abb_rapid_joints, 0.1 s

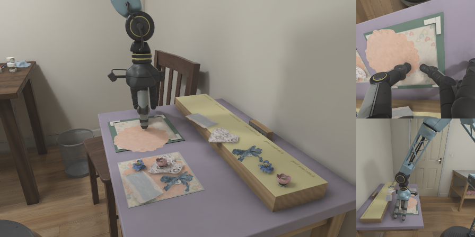R joints -30 50 -21 106 18 29 -91, 680 110 30, 0 -14 -99, 0 99 -14, 20, tips 0 -23 176, 30 125 157, 0 20 178, -30 123 158. Torso joints 558. Base. Camera 708 -638 373, 10 90 -42, 99 -10 1
MoveAbsJ [-29.8,50.2,-21.3,106.4,18.3,28.9,-91.0], vmax, fine, tool0;
g_MoveTo 20.3;
Set_thumb [0.0,-23.2,175.7];
Set_index [30.3,124.9,156.7];
Set_middle [0.0,20.4,177.6];
Set_ring [-30.3,123.4,158.2];
Set_torso [557.7];
Set_base [0.0,0.0,0.0];

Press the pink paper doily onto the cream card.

MoveAbsJ [-29.7,50.3,-21.3,106.4,18.3,28.8,-91.1], vmax, fine, tool0;
g_MoveTo 20.1;
Set_thumb [0.0,-23.0,175.8];
Set_index [30.3,125.1,156.4];
Set_middle [0.0,20.6,178.3];
Set_ring [-30.3,124.5,156.9];
